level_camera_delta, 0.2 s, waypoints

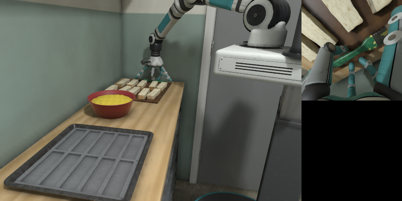R 33 355 1383, 0 100 0, 27 0 96, 43, tips 0 -30 146, 113 -37 129, 17 24 146, -17 23 146, -110 -36 132. Base. Camera 1205, 1 34 94, 100 -2 0

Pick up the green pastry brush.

R500506500500500500499t500500500i500500500m500501500r500500500l497499496 B500500500
